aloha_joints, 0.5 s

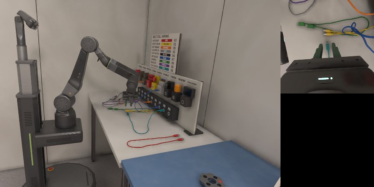R joints 17 30 85 31 73 -110, 505 -77 904, 7 50 -86, 99 -13 0, 30. Torso joints 347. Base. Camera 106 -1295 1328, 36 90 -25, 93 -35 7
[0.294, 0.526, 1.476, 0.548, 1.279, -1.929, 0.27, 0.347, 0.000, 0.000, 0.000]

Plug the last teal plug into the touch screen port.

[0.297, 0.553, 1.475, 0.534, 1.274, -1.968, 0.27, 0.347, 0.000, 0.000, 0.000]
